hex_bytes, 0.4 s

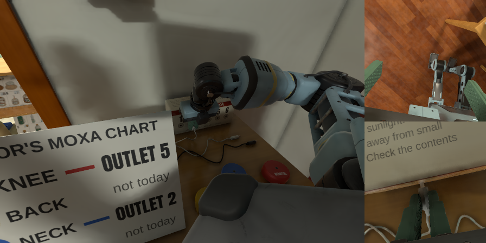R 39 340 449, -12 93 36, 95 0 32, 11. L -361 34 -190, 0 100 0, 58 0 81, 110. Base. Head -54 36. Camera 1188, 0 58 81, 100 0 0

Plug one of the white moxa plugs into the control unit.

88B7FC84080B803801FFF800800800800800800000800800800800800
